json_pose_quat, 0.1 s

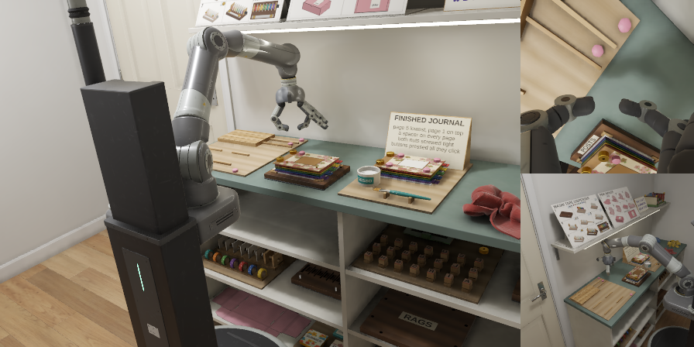R 699 87 914, 0 -2 -100, 53 -85 1, 32, tips 0 -29 158, 30 125 157, 0 26 160, -30 123 159. Base. Camera -722 -909 1435, 71 60 -37, 61 -79 -11
{"arm": {"position": [0.699, 0.087, 0.914], "rotation": [0.008, 0.961, 0.278, -0.002], "gripper": 0.032, "thumb": [0.000, -0.029, 0.158], "index": [0.030, 0.125, 0.157], "middle": [0.000, 0.026, 0.160], "ring": [-0.030, 0.123, 0.159]}, "base": [0.000, 0.000, 0.000]}

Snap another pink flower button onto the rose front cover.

{"arm": {"position": [0.726, 0.117, 0.908], "rotation": [0.008, 0.986, 0.167, 0.003], "index": [0.030, 0.124, 0.157], "ring": [-0.030, 0.126, 0.156]}}
